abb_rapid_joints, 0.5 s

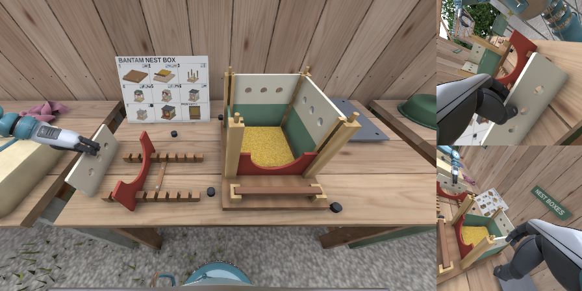R joints 116 100 -63 115 119 -81 -10, 353 -399 371, 21 14 -97, 80 54 25, 58, tips 15 10 124, 23 83 126, 6 83 125. L joints 55 75 -45 79 121 -77 -101, 479 440 101, 31 -6 -95, 1 100 -6, 4, tips 16 -39 122, 23 -58 125, 6 -57 124. Torso joints 291. Base. Head 0 48. Camera 153 0 494, 67 0 -74, 0 -100 0
T_ROB_R: MoveAbsJ [115.7,100.4,-62.8,114.8,119.3,-80.7,-10.1], vmax, fine, tool0;
T_ROB_R: g_MoveTo 57.8;
T_ROB_R: Set_thumb [14.8,10.2,124.4];
T_ROB_R: Set_index [23.4,82.9,125.7];
T_ROB_R: Set_middle [6.4,83.1,125.4];
T_ROB_L: MoveAbsJ [54.7,74.8,-45.0,78.8,121.2,-76.8,-101.4], vmax, fine, tool0;
T_ROB_L: g_MoveTo 3.6;
T_ROB_L: Set_thumb [15.9,-39.1,122.3];
T_ROB_L: Set_index [23.1,-58.1,124.6];
T_ROB_L: Set_middle [5.7,-57.4,123.9];
Set_torso [290.8];
Set_base [0.0,0.0,0.0];
Set_head [0.0,48.0];

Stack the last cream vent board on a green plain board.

T_ROB_R: g_MoveTo 58.3;
T_ROB_R: Set_thumb [15.0,9.9,124.4];
T_ROB_R: Set_index [23.4,83.1,125.7];
T_ROB_R: Set_middle [6.4,83.2,125.4];
T_ROB_L: MoveAbsJ [57.9,75.3,-43.4,79.6,120.6,-80.3,-98.0], vmax, fine, tool0;
T_ROB_L: g_MoveTo 0.0;
T_ROB_L: Set_thumb [17.9,-56.6,115.0];
T_ROB_L: Set_index [21.4,-46.7,120.7];
T_ROB_L: Set_middle [5.8,-47.4,119.9];
